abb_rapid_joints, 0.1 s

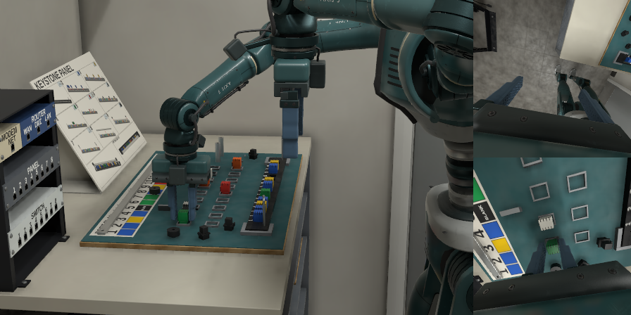R joints 84 10 -111 63 -85 67 143, 541 -54 916, 1 0 -100, -100 0 -1, 27. L joints -10 110 29 134 117 -89 50, 292 297 1180, 0 0 -100, 0 -100 0, 110. Torso joints 500. Base. Camera 216 1381 1487, 14 -95 -30, -99 -14 -2
T_ROB_R: MoveAbsJ [84.1,9.9,-111.1,62.8,-85.2,67.5,143.0], vmax, fine, tool0;
T_ROB_R: g_MoveTo 26.6;
T_ROB_L: MoveAbsJ [-9.5,110.1,28.5,133.9,116.8,-88.8,50.4], vmax, fine, tool0;
T_ROB_L: g_MoveTo 110.0;
Set_torso [499.6];
Set_base [0.0,0.0,0.0];

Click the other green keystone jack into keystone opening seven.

T_ROB_R: g_MoveTo 0.4;
Set_base [0.0,-0.1,0.0];
